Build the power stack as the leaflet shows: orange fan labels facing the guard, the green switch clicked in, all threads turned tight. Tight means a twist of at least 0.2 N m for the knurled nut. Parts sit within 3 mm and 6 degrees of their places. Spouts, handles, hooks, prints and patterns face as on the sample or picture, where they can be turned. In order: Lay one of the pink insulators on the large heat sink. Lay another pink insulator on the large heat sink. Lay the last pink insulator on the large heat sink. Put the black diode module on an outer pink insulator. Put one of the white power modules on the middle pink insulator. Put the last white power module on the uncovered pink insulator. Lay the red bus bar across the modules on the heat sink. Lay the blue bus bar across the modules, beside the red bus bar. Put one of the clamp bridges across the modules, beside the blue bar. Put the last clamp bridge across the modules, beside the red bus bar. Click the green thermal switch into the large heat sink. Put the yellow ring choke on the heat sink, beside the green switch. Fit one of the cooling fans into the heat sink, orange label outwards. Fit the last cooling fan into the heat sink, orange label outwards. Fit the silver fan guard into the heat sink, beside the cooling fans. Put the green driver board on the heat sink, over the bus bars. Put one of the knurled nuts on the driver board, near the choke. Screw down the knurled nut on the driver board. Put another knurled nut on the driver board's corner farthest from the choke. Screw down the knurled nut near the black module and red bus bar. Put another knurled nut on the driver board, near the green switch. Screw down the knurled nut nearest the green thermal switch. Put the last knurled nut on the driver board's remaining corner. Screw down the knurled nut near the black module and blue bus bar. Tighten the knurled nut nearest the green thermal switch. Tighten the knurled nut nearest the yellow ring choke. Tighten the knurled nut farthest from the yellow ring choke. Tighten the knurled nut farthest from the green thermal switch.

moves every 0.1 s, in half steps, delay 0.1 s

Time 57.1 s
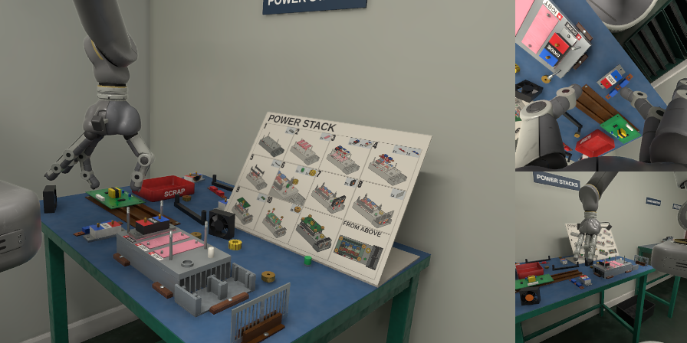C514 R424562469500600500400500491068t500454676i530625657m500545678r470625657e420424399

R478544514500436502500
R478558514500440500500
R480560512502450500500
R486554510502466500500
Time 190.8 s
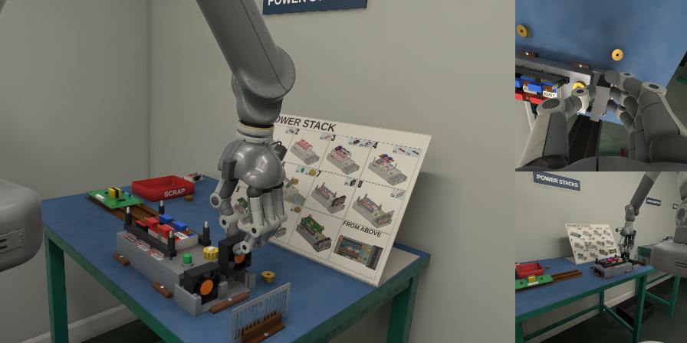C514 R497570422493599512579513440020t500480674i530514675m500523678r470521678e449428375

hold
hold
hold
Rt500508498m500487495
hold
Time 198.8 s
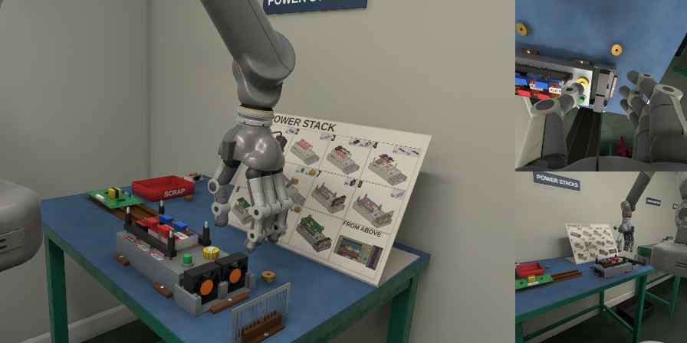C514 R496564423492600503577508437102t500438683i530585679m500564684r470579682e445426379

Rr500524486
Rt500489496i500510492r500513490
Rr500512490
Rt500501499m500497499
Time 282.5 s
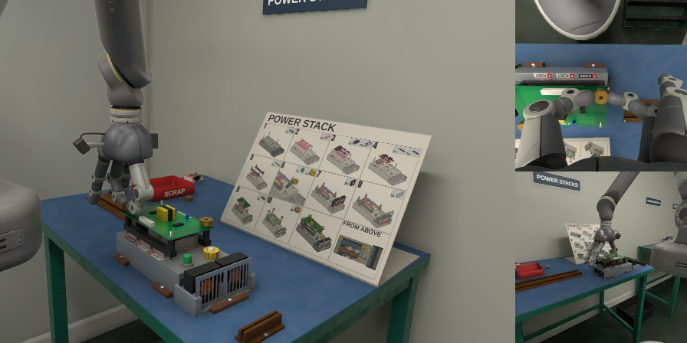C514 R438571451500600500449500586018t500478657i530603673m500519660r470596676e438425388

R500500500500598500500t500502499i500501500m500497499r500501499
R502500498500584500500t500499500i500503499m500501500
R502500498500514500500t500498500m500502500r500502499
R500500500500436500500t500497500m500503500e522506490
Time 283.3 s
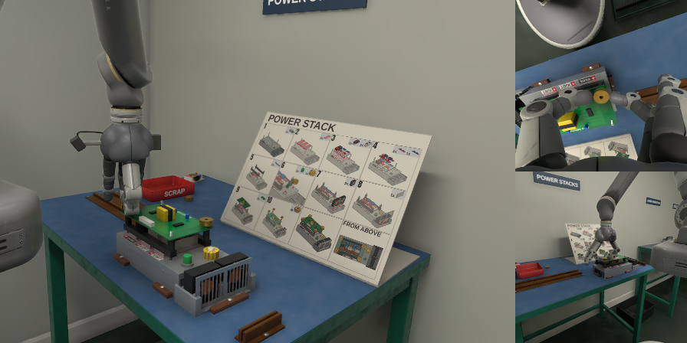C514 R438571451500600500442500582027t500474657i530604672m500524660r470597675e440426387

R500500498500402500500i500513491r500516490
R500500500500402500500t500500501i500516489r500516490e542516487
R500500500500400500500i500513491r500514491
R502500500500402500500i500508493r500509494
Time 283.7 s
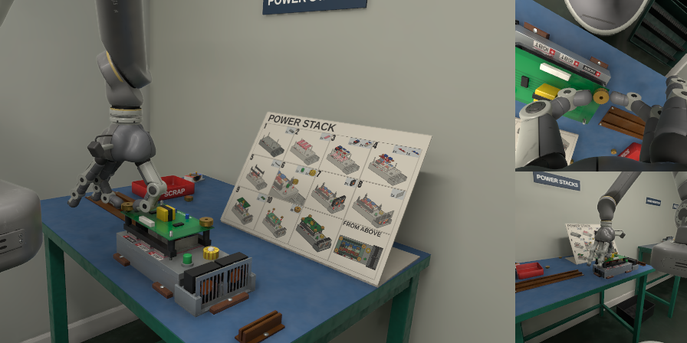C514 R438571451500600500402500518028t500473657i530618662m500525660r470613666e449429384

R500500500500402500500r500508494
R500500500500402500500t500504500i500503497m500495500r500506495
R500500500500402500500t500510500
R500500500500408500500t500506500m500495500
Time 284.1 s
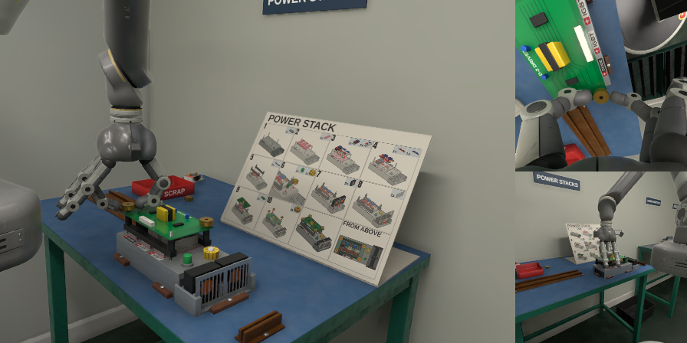C514 R438571451500600500417500444025t500475658i530620661m500523660r470623659e457433381

R500500500500444500500t500499500m500500499
Rt500499498i500503497m500495497r500499501
Rt500503497i500499501m500490495r500493506
Rt500506496i500495504m500488494
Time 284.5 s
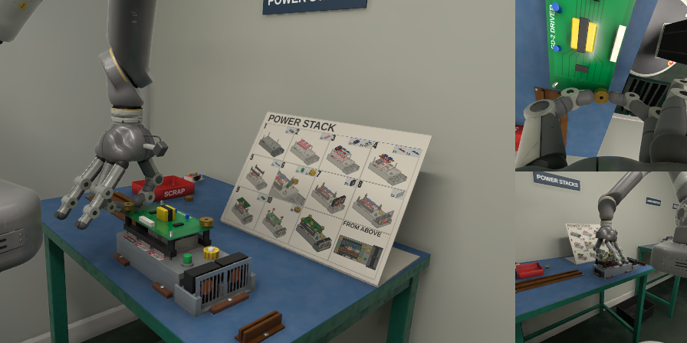C514 R438571451500600500441500419021t500476658i530620661m500521660r470624658e459435381

R500500500500508500500i500493506m500489495r500492506
R500500502500542500500t500506497i500492506m500489495r500492506
R500498502500580500500t500506498i500492506r500492506
R500498500500598500500i500494504r500492505
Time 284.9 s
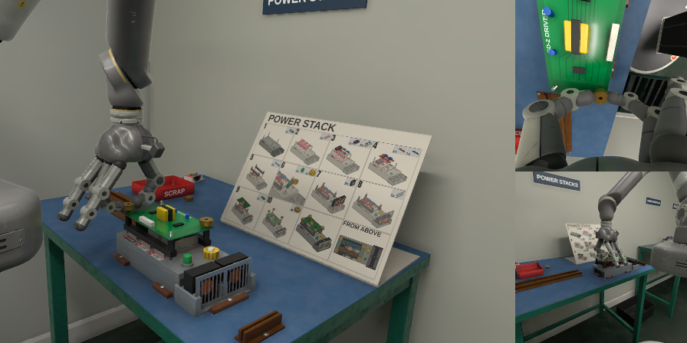C514 R438571451500600500424500435018t500477657i530613667m500519659r470614666e456433382

R502500500500600500500i500496503r500492505e468482511
R502500500498598500500r500492505
R502498500498598500500i500498501r500492505
R500500500500598500500i500499500r500493504
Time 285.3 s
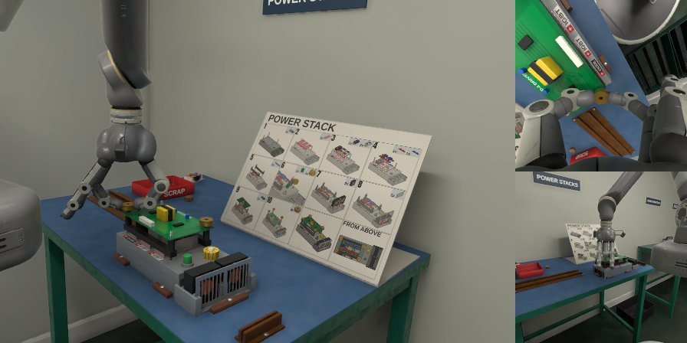C514 R438571451500600500400500507018t500478657i530608670m500520659r470604672e448429385

R500500500500600500500
R502498500500600500500i500497501
R502500500500598500500i500494503
R500500500500598500500i500493504r500499500e476492508
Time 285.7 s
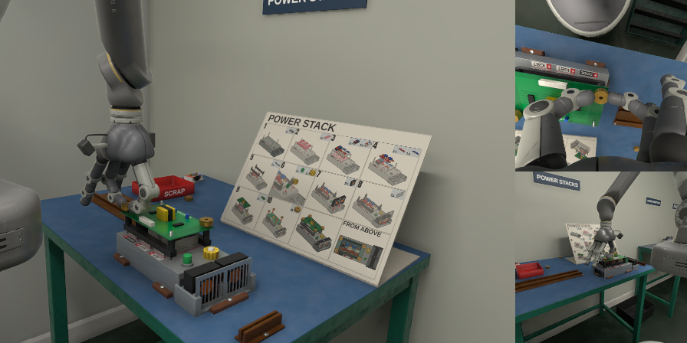C514 R438571451500600500434500575018t500478657i530605671m500519659r470599675e440426388

R502500500500598500500t500504498i500496502m500491497
R502500500500600500500t500501499i500501499m500497499
R500500500500586500500t500499500i500504498m500501500r500501500
R500500500500512500500t500498500m500502500
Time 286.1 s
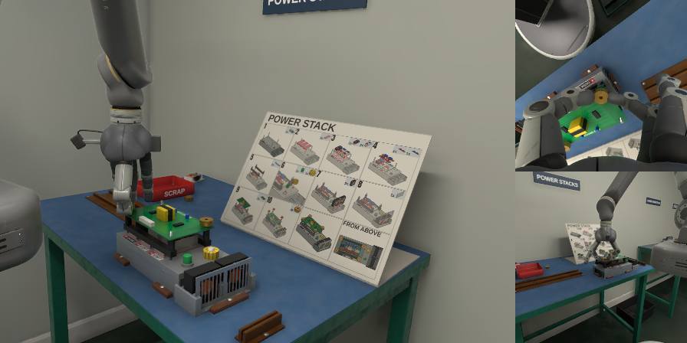C514 R438571451500600500504500600019t500477657i530601673m500520660r470598675e434424390

R500500498500436500500t500497500m500503500
R500500498500404500500t500497500m500503500
R500500500500400502500t500497500e536510487
R500500500500400502500t500498500m500501499
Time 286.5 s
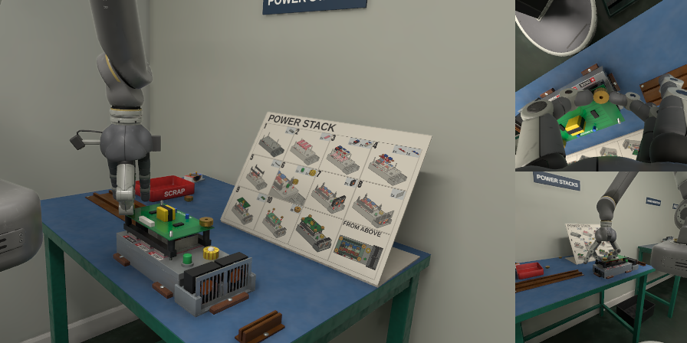C514 R438571451500600500459500591026t500474657i530604672m500523660r470599675e439426388

R502500500500402500500i500509494m500501500r500512493
R500500500500402500500i500514491r500515491
R500500500500400500500t500500501i500514490r500515491
R500500500500400500500i500511491r500511491e538516487
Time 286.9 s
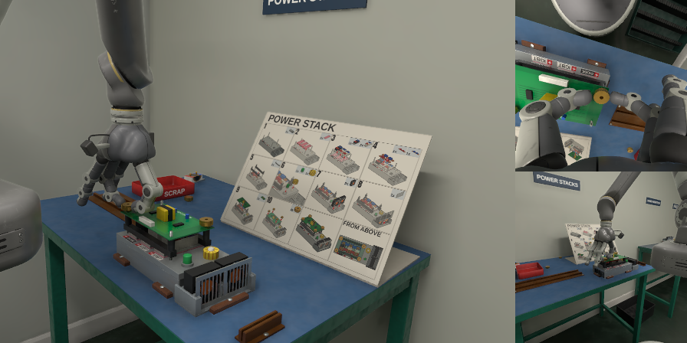C514 R438571451500600500407500537028t500473657i530614666m500524660r470610668e446428385

R500500500500402500500i500508494r500508494
R500500500500402500500r500506495
R500500500500402500500t500504500i500503497m500496500r500510492
R500500500500402500500t500510500m500495500
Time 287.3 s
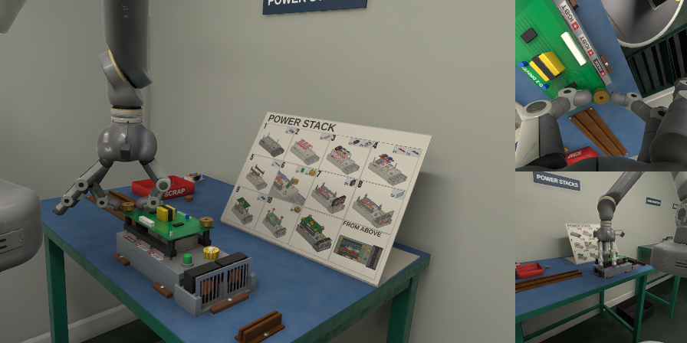C514 R438571451500600500408500461028t500473658i530623658m500524660r470618663e455432382

R500500500500408500500t500505500
R500500500502444500500t500499500m500500501
Rt500499499i500499501m500495498r500499501
Rt500503497i500496504m500491495r500495505
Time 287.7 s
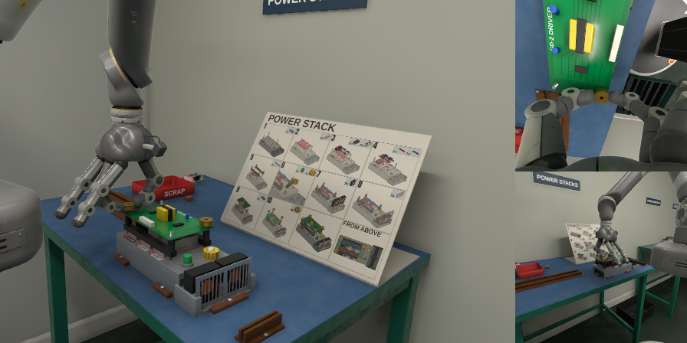C514 R438571451500600500441500419022t500477658i530624657m500522661r470625657e459435381

Rt500506496i500493506m500488494r500493506
R500500502500508500500i500492506m500490495r500491507
R500500500500542500500t500507497i500492506m500489495r500491507e492494506
R500498500498580500500i500492506r500494504
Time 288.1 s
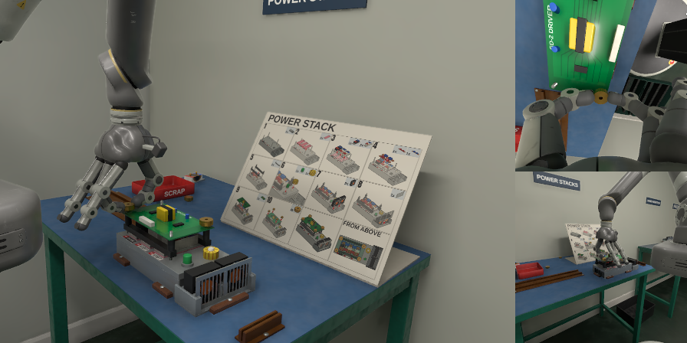C514 R438571451500600500435500424019t500477657i530617663m500520659r470613666e458434381

R500498502498598500500i500492505r500497502
R500500502500600500500i500492505
R500498500500598500500i500492505r500496502
R502498500500598500500i500492505
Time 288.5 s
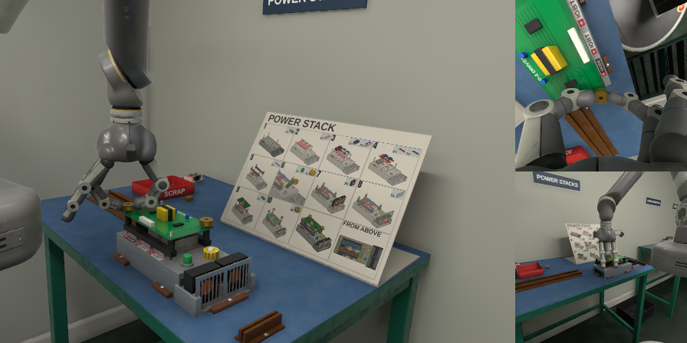C514 R438571451500600500401500487018t500478657i530607669m500519659r470609670e450430384

R502500500500600500500i500492505r500496502
R500500500500600500500i500491504r500495503
R502500500500598500500r500494503e472490508
R502498500500598500500
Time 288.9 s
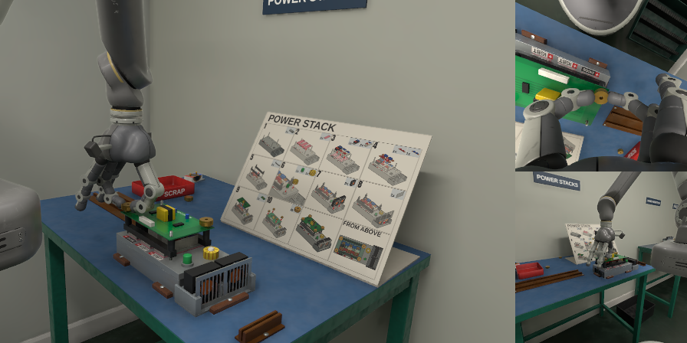C514 R438571451500600500420500561018t500478657i530597675m500520659r470603673e442427387

R502498500500600500500
R500500500500598500500t500504498m500491496r500498501
R500500500500598500500t500501499m500497499r500501500
R502500500500584500500t500499500m500501500
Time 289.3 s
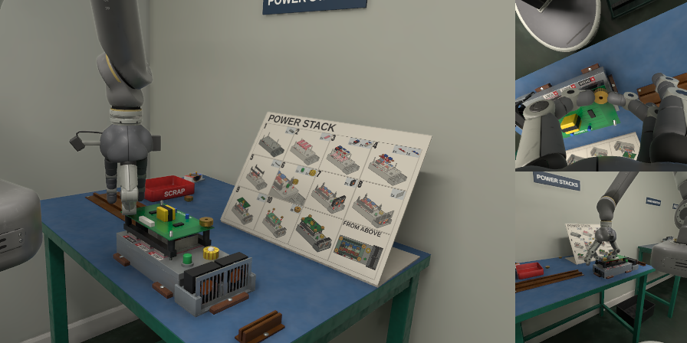C514 R438571451500600500485500599018t500478657i530595676m500520660r470598675e435424389

R502498500500512500500t500498500m500502500
R500500498500438502500t500497500m500503500e524506490
R500500498500406502500m500503500
R500500500500400500500t500498500
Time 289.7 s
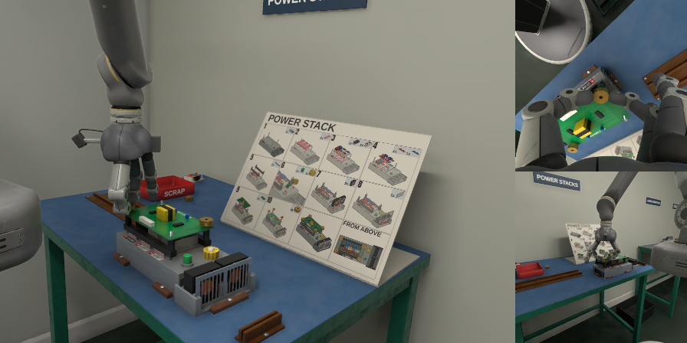C514 R438571451500600500479500598024t500475657i530595676m500523660r470600675e438425388

R498500500500400500500
R500500500500400500500i500507497r500506496
R502500500500402500500i500515492m500501500r500513492e536514489
R500500500500402500500i500521488r500515491
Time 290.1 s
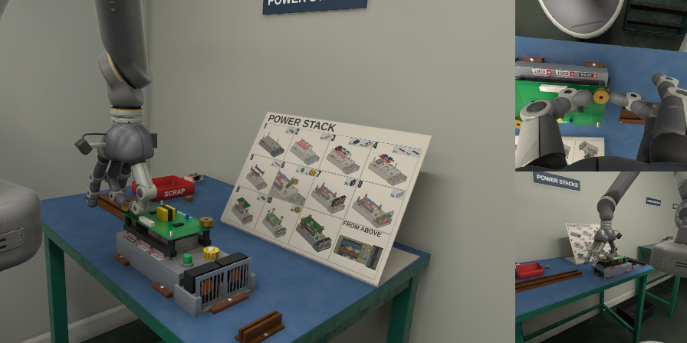C514 R438571451500600500416500554027t500474657i530598674m500524660r470603673e445428385

R500500500500402500500i500519487r500515490
R500500500500402500500i500514490r500510492
R500500500500402500500t500499501i500509493r500508493
R500500500500402500500t500504501i500506495m500496500r500507493e538520487
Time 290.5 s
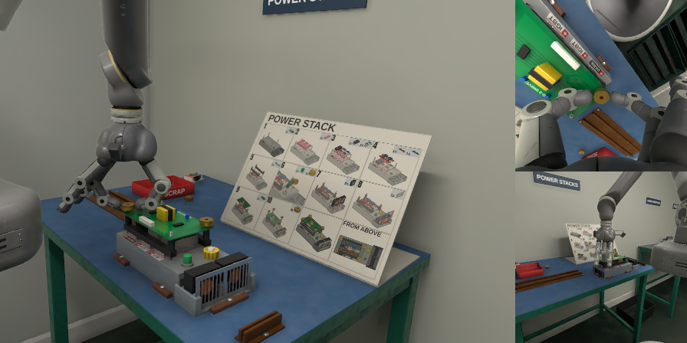C514 R438571451500600500402500480028t500474657i530620660m500525660r470618663e453431383

R500500500500400500500t500505500m500490500
R500500500500408500500t500505500m500495500
R500500500502444500500t500504500m500499500
Rt500500499i500500501m500497498r500505496
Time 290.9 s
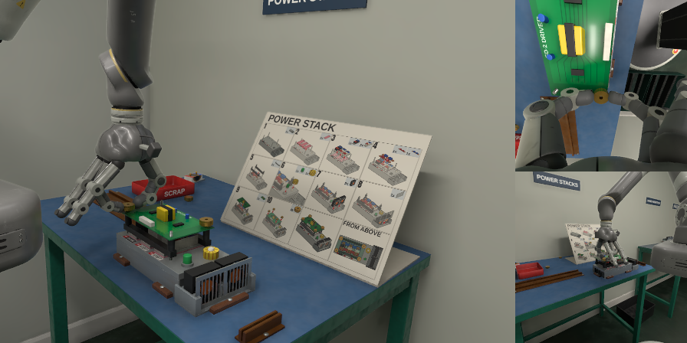C514 R438571451500600500439500421020t500477658i530624657m500521661r470619662e459435380

Rt500502498i500495504m500492496r500502498
Rt500505497i500493506m500487494r500497502
R500500500500508500500t500505497i500492506r500493505
R500500502500544500500t500506497i500492506m500488494r500494505
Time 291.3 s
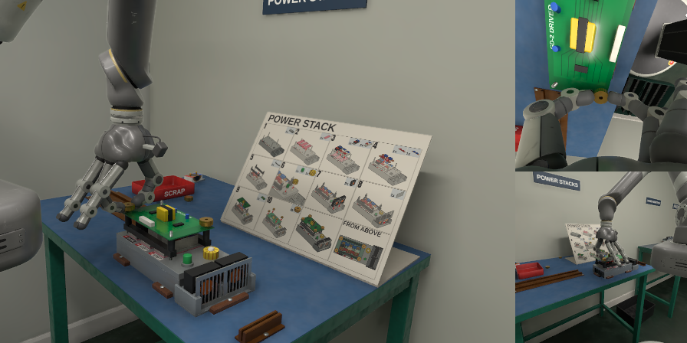C514 R438571450500600500440500420019t500477657i530620661m500519660r470615665e459435380

R500500502498580500500i500492506r500497502
R500500502498596500500i500492505r500499501
R502500500500600500500i500492505m500488495e468482509
R502500500500600500500i500492505r500497502
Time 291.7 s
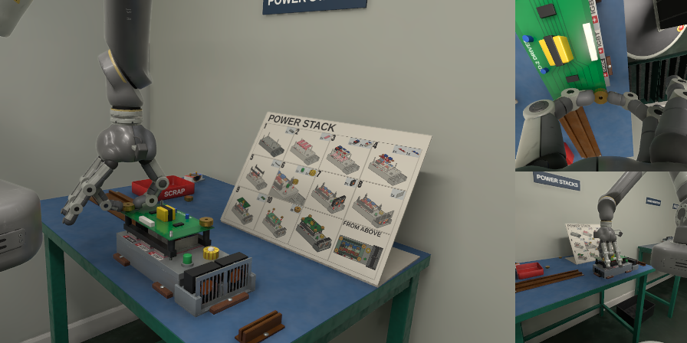C514 R438571451500600500405500468018t500478657i530610668m500519660r470610669e452431383

R502500500500600500500i500492505r500498501
R502500500500600500500i500492505
R502500500500598500500i500491504r500498501
R502500500500598500500i500493503r500496502
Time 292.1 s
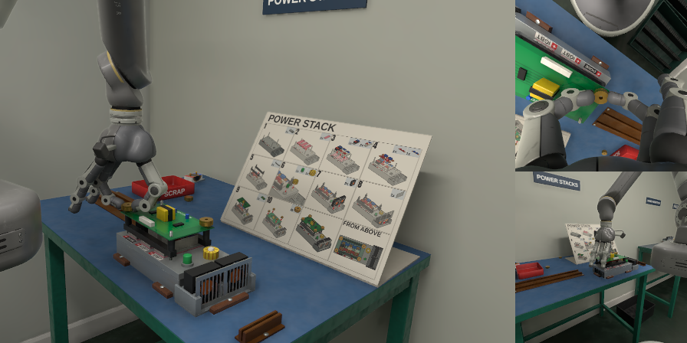C514 R438571451500600500410500544018t500478657i530601674m500519660r470607671e444427386

R502500500500600500500e474490510
R502500500500600500500r500496502
R502500500500598500500t500505498m500491496
R502500498500598500500t500502500m500497499r500501500
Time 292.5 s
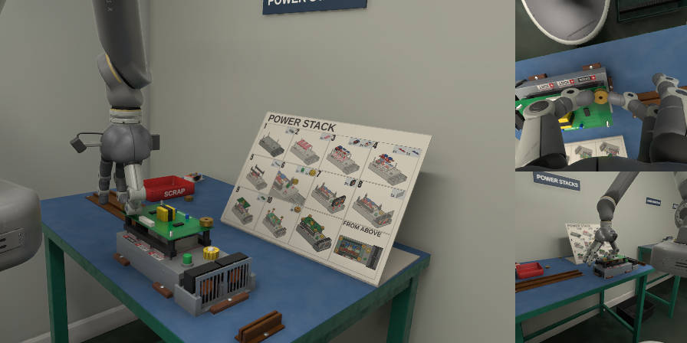C514 R438571451500600500467500594018t500478657i530595676m500519660r470603673e437425388

R500500498500584502500t500499500i500501500m500501500r500502499
R500500498500514502500t500498500m500502500
R502500500500438500500t500496500m500503500
R502500500500404500500t500496500i500499500m500503500e530510491
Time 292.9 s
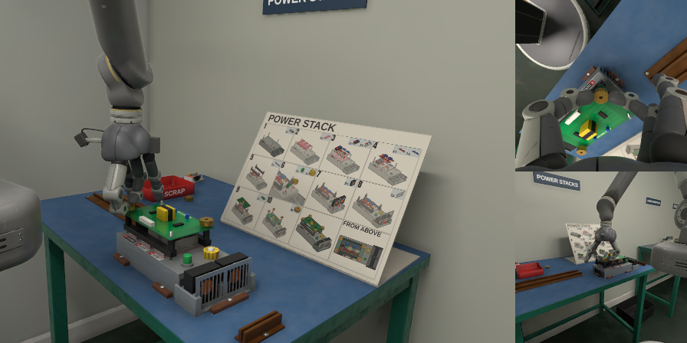C514 R438571451500600500497500600022t500476658i530596676m500522660r470604672e436425389

R500500500500400500500i500499500
R500500498500402500500t500499500
R498500500500400500500i500514493m500501500r500510493
R498500500500400500500i500517491r500514490e538514489
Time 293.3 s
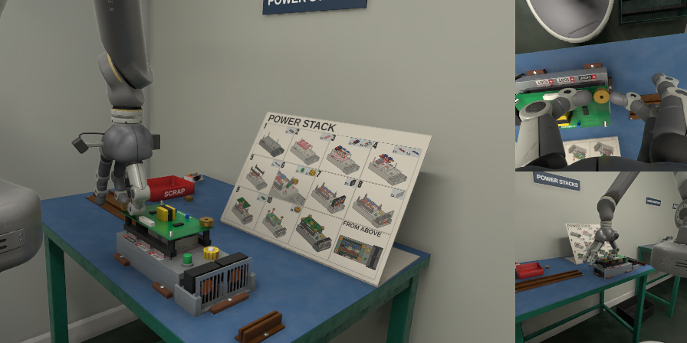C514 R438571451500600500428500569028t500473657i530596676m500524661r470605672e443427386

R502500500500402500500i500520488r500514490
R502500500500402500500i500516489r500511491
R500500500500402500500i500512491r500508494
R500500500500402500500i500507494
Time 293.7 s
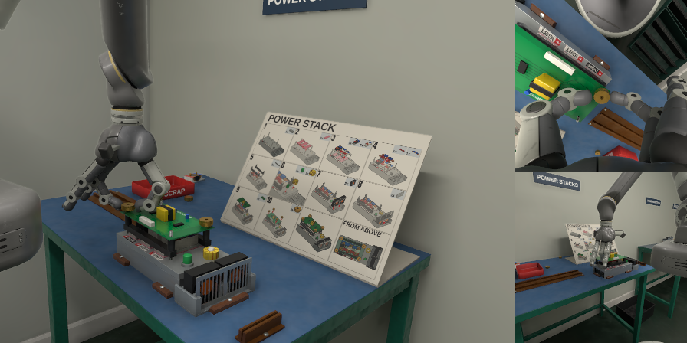C514 R438571451500600500400500499028t500473657i530619662m500524661r470620660e451430383

R500500500500402500500t500504500i500504496m500495499r500503498
R500500500500402500500t500510500i500502498m500494499
R500500500500408500500
R500500500500444500500t500503500m500501500e522514492
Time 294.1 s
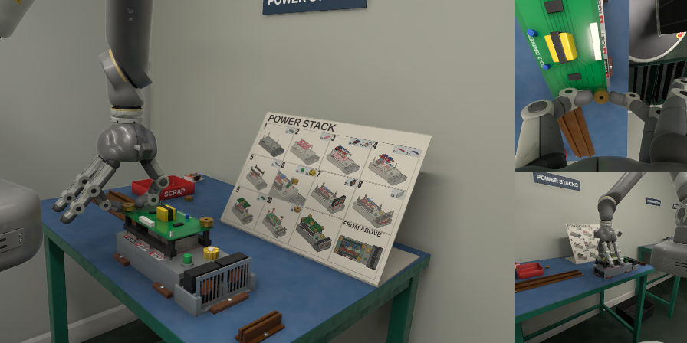C514 R438571451500600500429500430020t500478658i530621660m500521660r470624657e459434381

Rt500499499i500502498m500495498
Rt500501497i500499501m500490495r500497503
Rt500504497i500495504m500487494r500492506
R500500500500508500500t500505497i500492506r500490508
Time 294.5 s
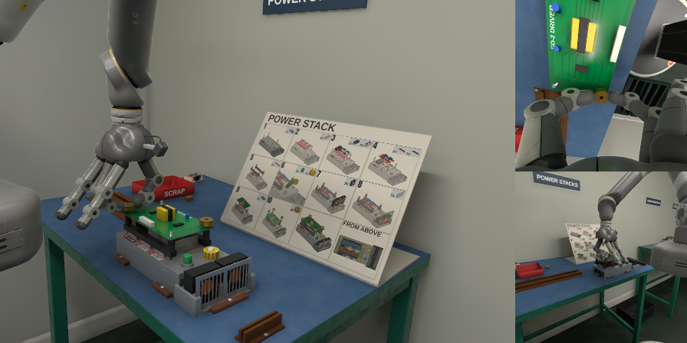C514 R438571450500600500441500419019t500477657i530620661m500520660r470622659e460435381

R500500502500542500500t500507497i500491506m500489495r500492506
R500500502500580500500i500492506r500492506
R500500500500598500500i500492505r500492505
R500500500500600500500i500492505r500492505
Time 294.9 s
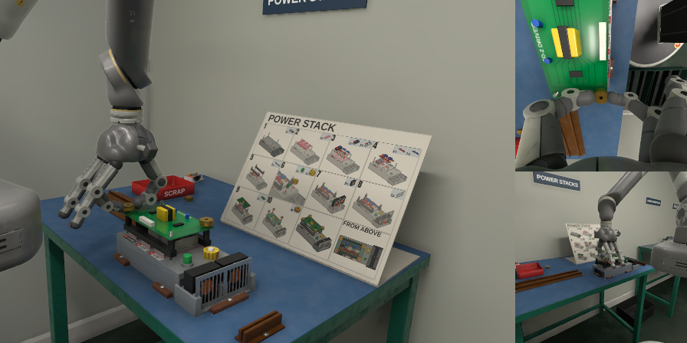C514 R438571451500600500413500451018t500478657i530611668m500519659r470611668e454432383

R500500500500600500500i500495503r500493504e468484511
R502500500500598500500i500495503r500493504
R502500500500598500500
R500500500500598500500r500495503
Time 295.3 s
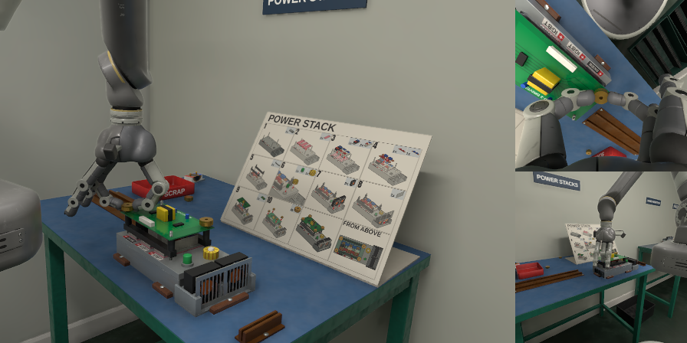C514 R438571451500600500403500526018t500478657i530603673m500520659r470602673e446428385

R500500500500598500500
R502500500500598500500
R502500500500600500500
R502500500500600500500t500504498i500499500m500491496
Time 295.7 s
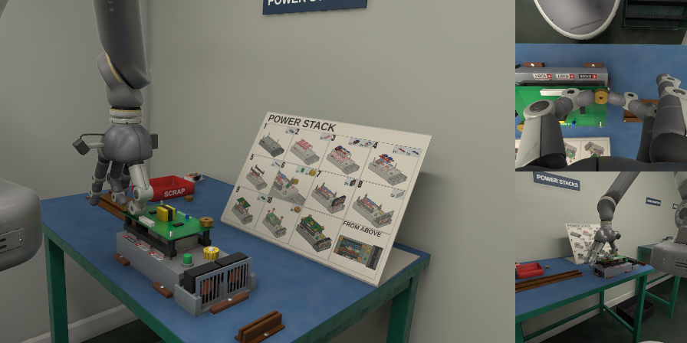C514 R438571451500600500449500586018t500478657i530601674m500520659r470599675e438425388

R502500500500598502500t500501499m500497499e482496508
R500500500500584502500t500499500i500501500m500501500
R502500500500514500500t500498500m500502500
R500500500500436500500t500497500m500503500
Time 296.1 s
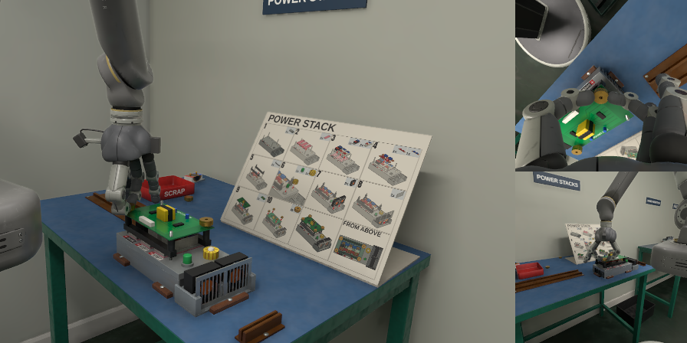C514 R438571451500600500510500599021t500477657i530602674m500521660r470598675e435424389

R500500498500404500500t500497500i500499500m500503500
R500500500500400500500
R500500500500400500500e538512489
R500500500500402500500i500508495m500501500r500509495
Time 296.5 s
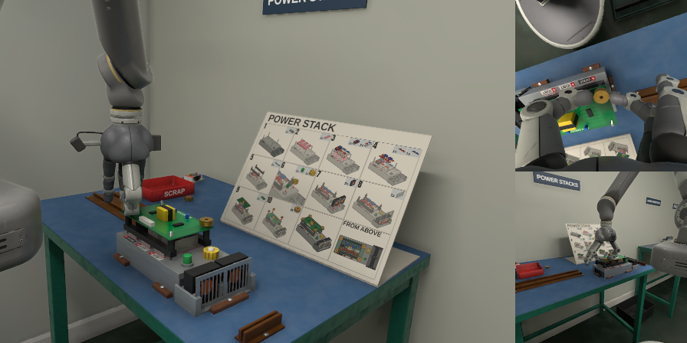C514 R438571451500600500442500582026t500474657i530601674m500524660r470599675e442426387

R500500498500402500500i500515490r500515491
R500500500500400500500i500516490r500519487
R500500500500402500500t500499501i500515489r500516488
R500500500500402500500i500510492
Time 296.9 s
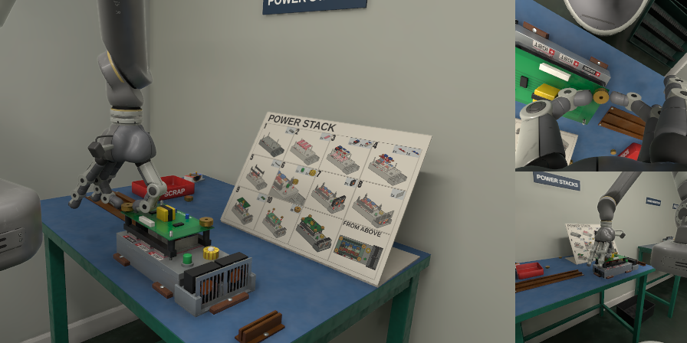C514 R438571451500600500402500518028t500473657i530616664m500525660r470614665e449429384

R500500500500402500500i500506494r500507494e538522489
R500500500500402500500t500505500i500504496m500496500r500505496
R500500500500402500500t500504500
R500500500500408500500t500503499i500500501m500496499r500499500
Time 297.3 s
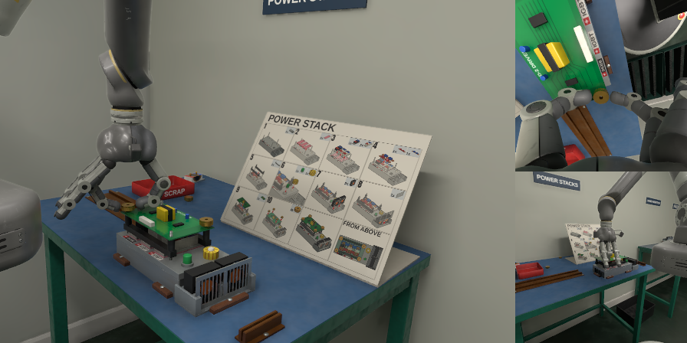C514 R438571451500600500417500444025t500475658i530624657m500523660r470624657e457434381

R500500502500444500500t500502500i500501500m500497500r500499500
Rt500499500m500499500r500500499
R500500500t500501499i500498502m500495498r500499501
Rt500504497i500494505m500490495r500497503
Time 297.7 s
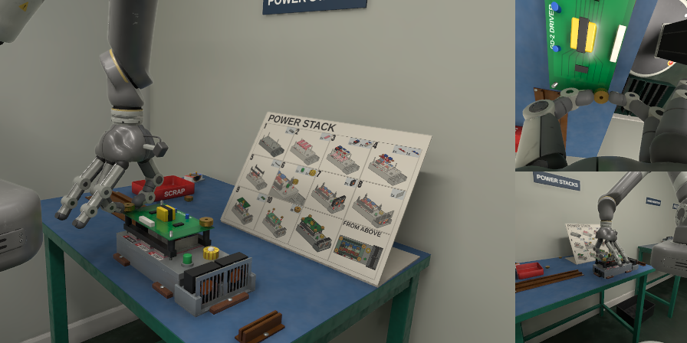C514 R438571451500600500441500419022t500476658i530624657m500522660r470623657e460435381

R500500500500508500500t500505497i500491507r500494505
R500500500500542500500t500504498i500491507m500492496r500492506
R502500500500580500500i500492506m500492496r500492506
R500500502500596500500t500504498i500492505m500491496r500492506e470482509
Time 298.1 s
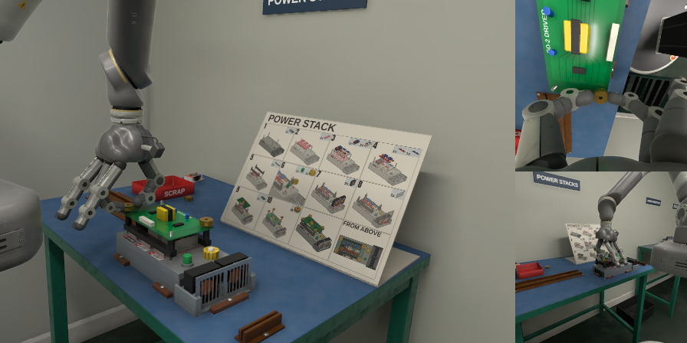C514 R438571450500600500424500435019t500477657i530615665m500520659r470617663e456433382

R500500502500600500500t500505498i500492505m500490496r500492505
R502500500500600500500t500506498i500492505m500489495r500492505
R502500500500600500500i500492505r500492505
R502500500500600500500i500492505r500492504
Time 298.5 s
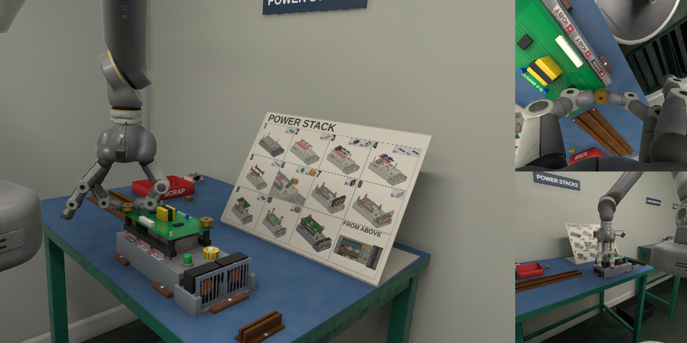C514 R438571451500600500400500506018t500478657i530605671m500520659r470607669e448429385

R502500500500600500500i500494503r500492504e470488511
R500500500498598500500r500493504
R500500500500598502500
R502500500500600500500i500498501r500495503
